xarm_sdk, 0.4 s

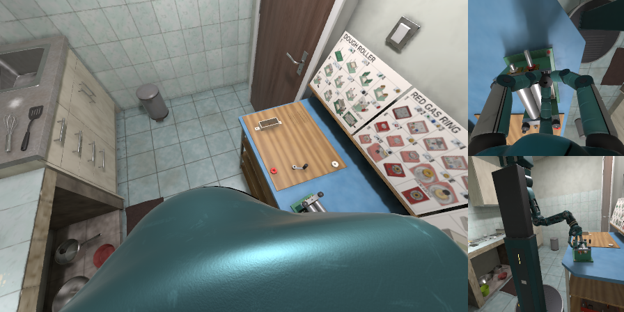R -10 -406 118, -1 0 -100, 53 85 0, 18, tips 0 -17 152, 15 8 151, -15 9 151. Base. Camera 91 -22 892, 45 -16 -88, -34 -94 0
arm.set_servo_cartesian([-9.9, -405.9, 118.0, -179.9, -0.3, 148.3])
arm.set_gripper_position(103)
arm.move_thumb(0.0, -17.5, 151.7)
arm.move_index(14.7, 8.5, 151.4)
arm.move_middle(-15.1, 8.7, 151.3)
base.move(0.0, 0.0, 0.0)

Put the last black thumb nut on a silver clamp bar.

arm.set_servo_cartesian([-9.9, -406.2, 117.5, -179.7, -0.3, 108.8])
arm.set_gripper_position(14)
arm.move_thumb(0.0, -5.2, 145.5)
arm.move_index(3.3, -1.8, 144.1)
arm.move_middle(-3.8, -0.5, 144.1)
